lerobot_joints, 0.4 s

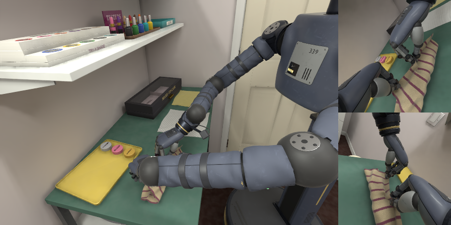R joints 46 15 -68 87 8 -61 55, 604 27 510, 22 6 -97, 94 27 22, 0, tips 13 41 124, 23 49 125, 2 47 125, -13 47 122, -28 48 109. L joints 69 22 -89 46 128 -45 -71, 669 91 505, 6 -17 -98, -33 93 -18, 0, tips 13 -49 123, 21 -47 125, 3 -50 127, -13 -47 122, -28 -49 109. Torso joints 729. Base. Camera 613 541 1021, -7 -86 -50, -99 11 -6
{"right_j1.pos": 45.9, "right_j2.pos": 15.1, "right_j3.pos": -67.7, "right_j4.pos": 86.8, "right_j5.pos": 8.3, "right_j6.pos": -60.6, "right_j7.pos": 55.0, "right_grip.pos": 0, "right_thumb_x.pos": 13.0, "right_thumb_y.pos": 41.3, "right_thumb_z.pos": 124.4, "right_index_x.pos": 23.1, "right_index_y.pos": 49.3, "right_index_z.pos": 125.4, "right_middle_x.pos": 2.2, "right_middle_y.pos": 47.1, "right_middle_z.pos": 125.3, "right_ring_x.pos": -12.5, "right_ring_y.pos": 47.0, "right_ring_z.pos": 122.0, "right_little_x.pos": -27.9, "right_little_y.pos": 48.4, "right_little_z.pos": 108.7, "left_j1.pos": 69.2, "left_j2.pos": 22.4, "left_j3.pos": -89.0, "left_j4.pos": 46.4, "left_j5.pos": 127.5, "left_j6.pos": -45.1, "left_j7.pos": -71.3, "left_grip.pos": 0, "left_thumb_x.pos": 12.8, "left_thumb_y.pos": -49.1, "left_thumb_z.pos": 123.4, "left_index_x.pos": 21.5, "left_index_y.pos": -47.2, "left_index_z.pos": 124.6, "left_middle_x.pos": 3.2, "left_middle_y.pos": -49.6, "left_middle_z.pos": 127.1, "left_ring_x.pos": -12.9, "left_ring_y.pos": -47.0, "left_ring_z.pos": 122.0, "left_little_x.pos": -27.7, "left_little_y.pos": -49.2, "left_little_z.pos": 109.5, "t1.pos": 728.9, "forward.pos": 0.0, "left.pos": 0.0, "turn_left.pos": 0.0}

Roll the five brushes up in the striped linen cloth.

{"right_j1.pos": 48.0, "right_j2.pos": 15.0, "right_j3.pos": -67.4, "right_j4.pos": 83.7, "right_j5.pos": 14.2, "right_j6.pos": -59.1, "right_j7.pos": 50.8, "right_grip.pos": 0, "right_thumb_x.pos": 19.1, "right_thumb_y.pos": 70.5, "right_thumb_z.pos": 110.6, "right_index_x.pos": 18.5, "right_index_y.pos": 32.2, "right_index_z.pos": 117.6, "right_middle_x.pos": 4.6, "right_middle_y.pos": 38.9, "right_middle_z.pos": 120.9, "right_ring_x.pos": -12.5, "right_ring_y.pos": 47.9, "right_ring_z.pos": 122.0, "right_little_x.pos": -27.9, "right_little_y.pos": 48.4, "right_little_z.pos": 108.7, "left_j1.pos": 70.0, "left_j2.pos": 18.2, "left_j3.pos": -88.9, "left_j4.pos": 39.3, "left_j5.pos": 127.1, "left_j6.pos": -48.7, "left_j7.pos": -73.2, "left_grip.pos": 0, "left_thumb_x.pos": 18.5, "left_thumb_y.pos": -74.9, "left_thumb_z.pos": 109.9, "left_index_x.pos": 19.0, "left_index_y.pos": -31.8, "left_index_z.pos": 117.2, "left_middle_x.pos": 4.9, "left_middle_y.pos": -38.5, "left_middle_z.pos": 120.8, "left_ring_x.pos": -12.9, "left_ring_y.pos": -47.7, "left_ring_z.pos": 122.0, "left_little_x.pos": -27.6, "left_little_y.pos": -49.2, "left_little_z.pos": 109.5, "t1.pos": 728.9, "forward.pos": 0.0, "left.pos": 0.0, "turn_left.pos": 0.0}
